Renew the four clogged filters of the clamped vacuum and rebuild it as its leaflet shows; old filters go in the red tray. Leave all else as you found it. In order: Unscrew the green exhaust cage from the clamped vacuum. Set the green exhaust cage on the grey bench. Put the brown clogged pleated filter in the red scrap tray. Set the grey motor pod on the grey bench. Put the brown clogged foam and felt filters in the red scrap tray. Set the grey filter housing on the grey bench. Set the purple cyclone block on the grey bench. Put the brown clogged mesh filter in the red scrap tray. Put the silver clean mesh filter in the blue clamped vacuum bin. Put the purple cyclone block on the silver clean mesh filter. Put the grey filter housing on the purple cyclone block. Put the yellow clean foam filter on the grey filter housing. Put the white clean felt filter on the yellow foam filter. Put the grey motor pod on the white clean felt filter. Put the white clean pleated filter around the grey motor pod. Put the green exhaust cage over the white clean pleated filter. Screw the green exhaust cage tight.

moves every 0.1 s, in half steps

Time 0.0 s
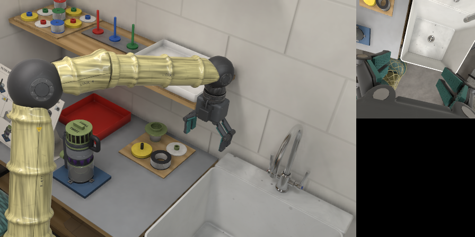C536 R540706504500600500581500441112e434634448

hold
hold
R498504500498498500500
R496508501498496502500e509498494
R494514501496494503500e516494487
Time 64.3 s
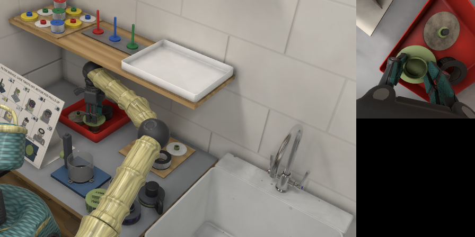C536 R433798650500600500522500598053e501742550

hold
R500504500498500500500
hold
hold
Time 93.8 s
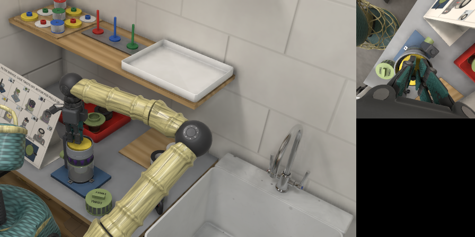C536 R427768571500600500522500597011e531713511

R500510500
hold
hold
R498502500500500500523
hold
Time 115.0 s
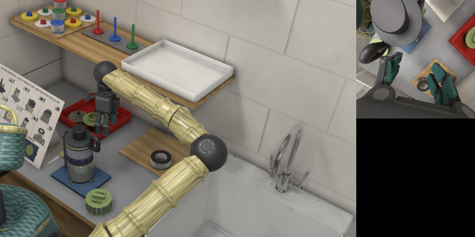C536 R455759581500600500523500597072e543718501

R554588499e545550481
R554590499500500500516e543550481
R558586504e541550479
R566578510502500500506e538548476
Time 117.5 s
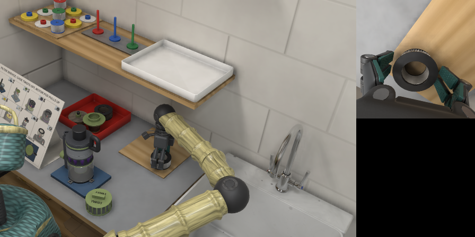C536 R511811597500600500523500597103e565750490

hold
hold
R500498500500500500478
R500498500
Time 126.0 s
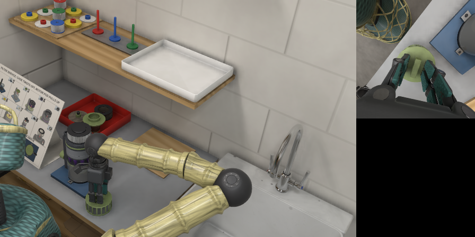C536 R454802533500600500519500598040e562734482

hold
hold
hold
hold
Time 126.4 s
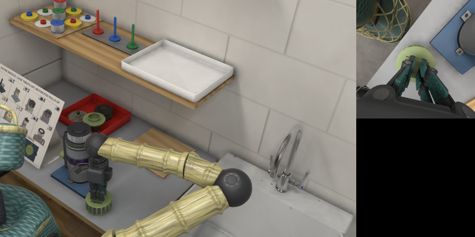C536 R454802533500600500519500598013e563734482

hold
R498494500
R494472502500502500500e496490500
R490446505500506500500e486474499
R479420511500508498500e478454503
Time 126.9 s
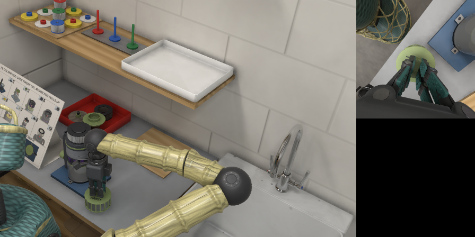C536 R454797533500600500520500598013e561731482

R471404512500512498500e470446506
R467398514500514500500e466442506
R467400514500514500500e466444506
R467398514500512500500e462444506
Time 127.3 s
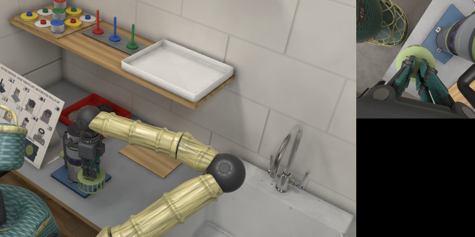C536 R447774536500600500530500595013e554718483

R465398514500512500500e460444506
R465398514500514500500e458444505
R465400516500514500500e458446505
R466402524500514500500e453448507
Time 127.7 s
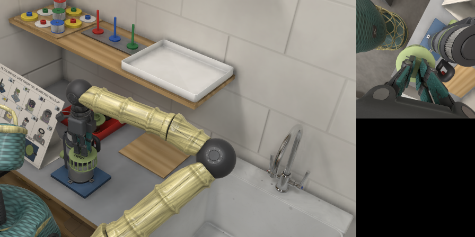C536 R439751539500600500539500592013e545706484

R468408534500512500500e451452513
R471426548500512500500e452462523
R476446565500512500500e454474533
R483474583500512500500e457486543
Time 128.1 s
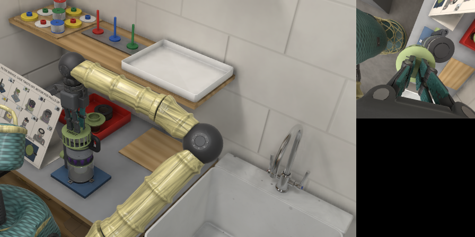C536 R433734549500600499548501588013e534697489

R488496595502512500500e461496550
R492512590502510498500e469502546
R498520572502508498500e478506539
R498518540502506500500
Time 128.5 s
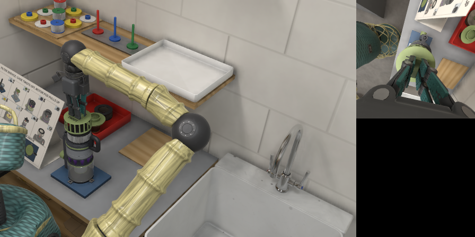C536 R431734566500600499554501584013e527697499

R499514514
hold
hold
hold
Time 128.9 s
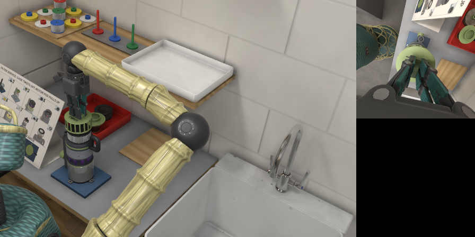C536 R431736570500600500556500583013e527698500

hold
hold
R502502500
hold
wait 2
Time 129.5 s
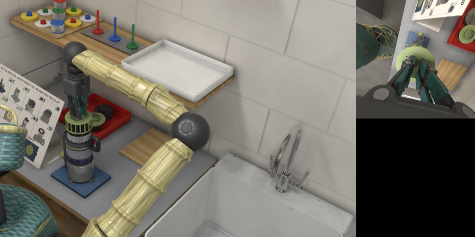C536 R432737570500600500556500583013e527698500

R498512498
R498526498
R500536500
R500540500e511516509
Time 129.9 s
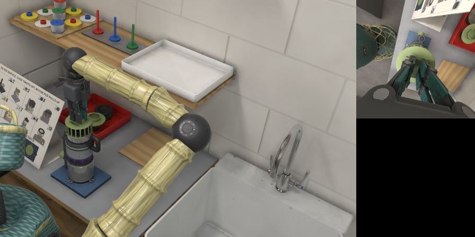C536 R431743570500600500556500583013e528699500

R498534500e509516509
R498526500e506510504
R498514500e504506502
R500506500
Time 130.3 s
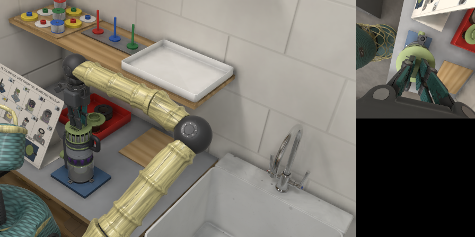C536 R431748570500600500556500583013e529702502

R500504500
R500504500
hold
R498504500
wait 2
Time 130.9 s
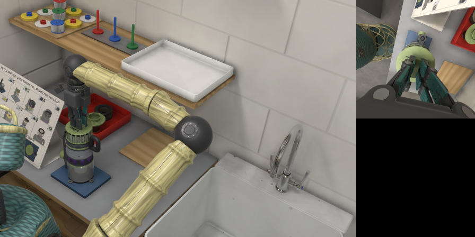C536 R432748570500600500556500583013e529702502

R498504500500544500500
R500504498502588500500e482458467
R500504498502602498500
R500504498502602498500e470450462
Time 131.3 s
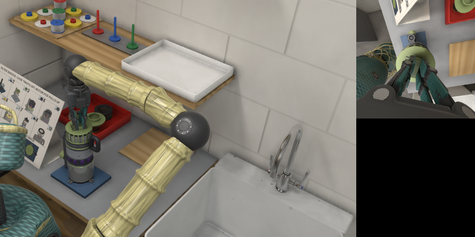C536 R431748570499600500594501535013e526694496

R500504498502604498500
R500502498502604498500e463448458
R500502498502602498500
R500502498502604498500e453448457
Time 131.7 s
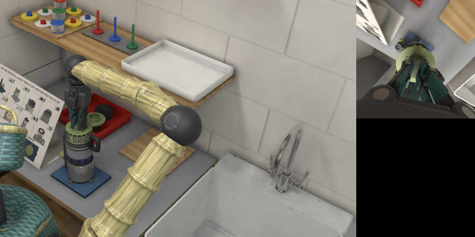C536 R431749570499600500591501458013e518683487

R500502498500604498500
R500502498500602496500e441446456
R500500498500602496500e436448458
R500500498500604496500e429448456
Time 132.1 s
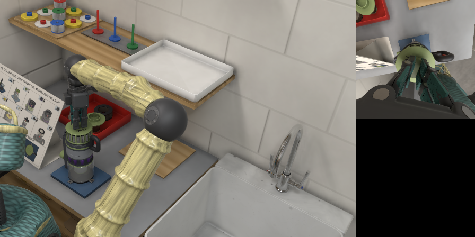C536 R431749570498600500534500406013e507673478

R500500498500604496500e421448455
R500498498500604496500e417452457
R500498498500604496500
R500498498500596496540e408460462
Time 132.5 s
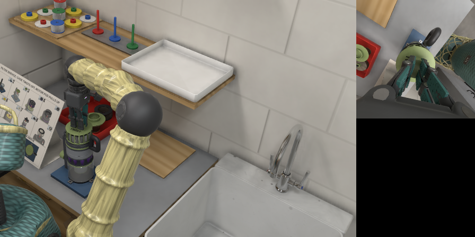C536 R431749570498600501457500410013e490662468

R500498500498558496540
R502498500498520496540
R502500500500504498526
hold
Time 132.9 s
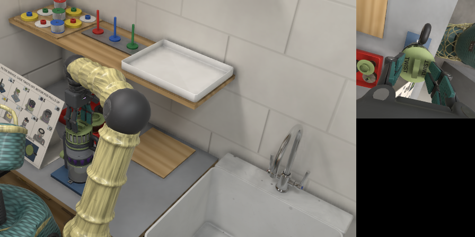C536 R432749570499600500442500419060e482659465

hold
R498500502500492500500
R498500500500456500500e539516518
R500498500500418500500
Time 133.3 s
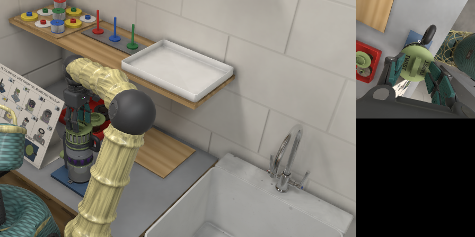C536 R431748570500600500455500411060e486661467

R502498500498400500500e584540539
R498498500498398500500
R498500502498398500500e575548545
R498500500498400502500
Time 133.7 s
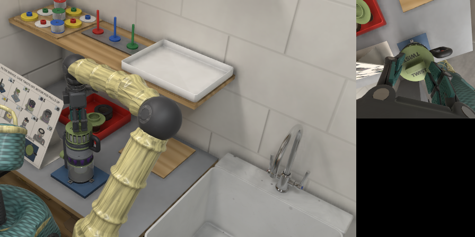C536 R431748569500600500531500405060e503670476

R500500502498400502500e565550544
R500500500500400500500
R498502500500400500500e551550543
R498500500498398500500
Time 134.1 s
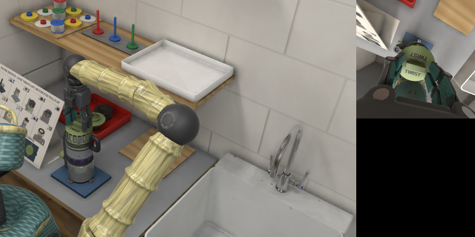C536 R431748569500600501589500454060e516681485

R500502502498398500500e543554545
R498502500498398502500
R498502500498398500500e535552542
R498502500498400500500
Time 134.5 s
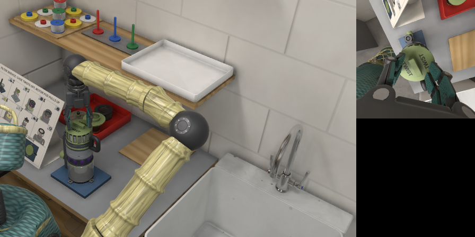C536 R431748570500600500592500540060e525693495

R498504500498400500500e528552540
R500502500498406500500
R500502500500442500500
R498500500500480500500
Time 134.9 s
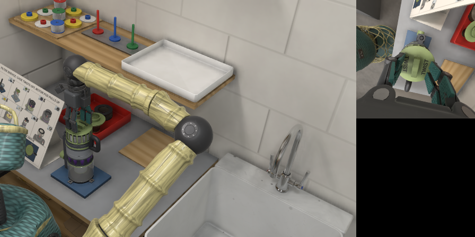C536 R432749570500600500558500581060e529701501

hold
R498502500500500500460
R498502500500502500460
R498500500500502500460e502506504
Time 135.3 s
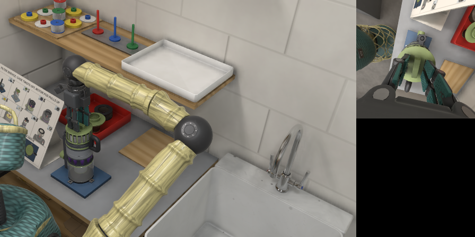C536 R431749570500600500558500582026e529701501

R500498500500500500467
R500500500
hold
R500500500500508500500
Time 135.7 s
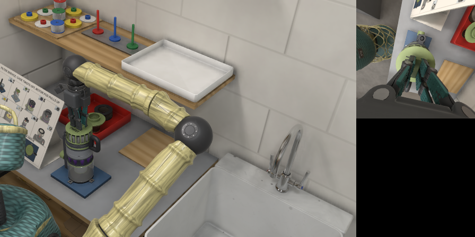C536 R432749570500600500558500581013e530702502

R500500500500544500500
R500500498500582500500e482460471
R500500498500600500500
R500500498500604498500e470448460
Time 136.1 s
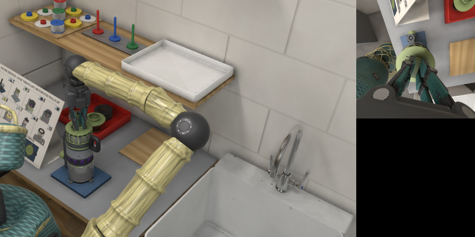C536 R431749570499600500594501533013e526694496

R500500498502604498500
R500500498502604498500e465448458
R500500498502602498500
R500500498502604498500e453446457
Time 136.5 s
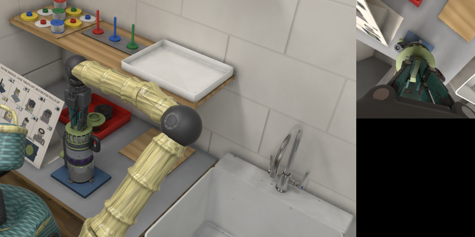C536 R431749570499600500590501456013e518683487

R500500498500604496500
R500500498500604496500e441446456
R500500498500602496500e438450458
R500500498500602496500e430450458
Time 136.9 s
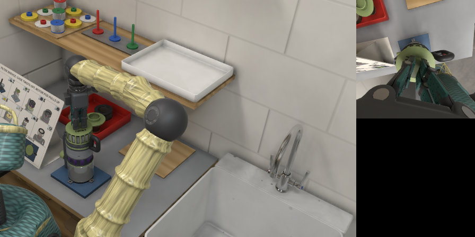C536 R431749570498600500532500405013e507673478

R500498498500604496500
R500498498500602496500e417452457
R500498498500604496500
R500498500500596496500e410462464
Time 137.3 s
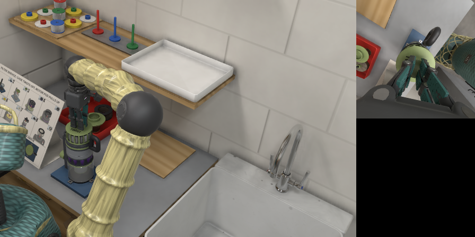C536 R431749570498600500456500410013e490662468

R500498500498560496500
R500498500498522496500
hold
hold
R500498500498504496500
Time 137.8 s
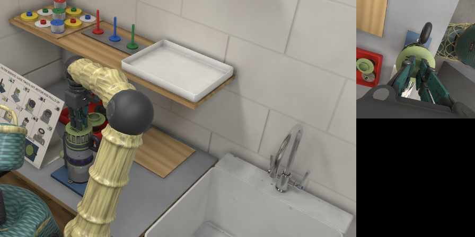C536 R431749570498600500443499418013e484660466

R500496500498500496500
R500494500
R502490500
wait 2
R500494500
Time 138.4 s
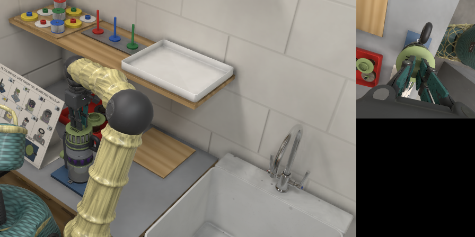C536 R431749570499600500444499417013e484660466

R500498500500500498527
R500500500
hold
hold
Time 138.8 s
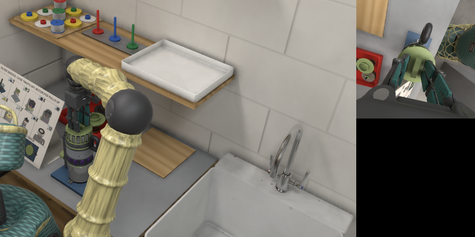C536 R431749570499600500444500417040e484660466

R500498500
R500480498
R498462500e500498492
R492446505e496498496
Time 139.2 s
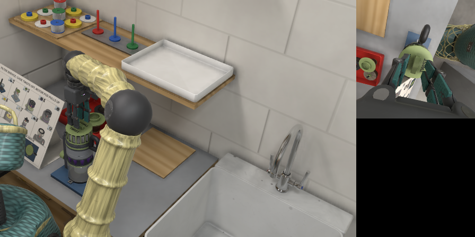C536 R431743570499600501444500417040e483660465

R483440513500500498513e486498503
R462448528
R441458542500500500523
R433468550e447502553
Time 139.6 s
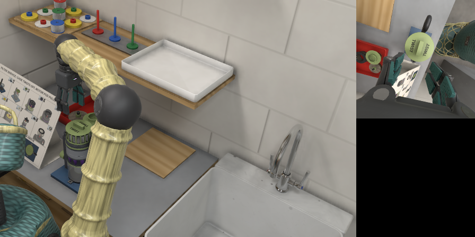C536 R422732577500600500444500417063e477659469

R431472552500500500510e447506555
R433472550500500500500e445508555
R433472548500500500506e447508551
R443478541e455508541
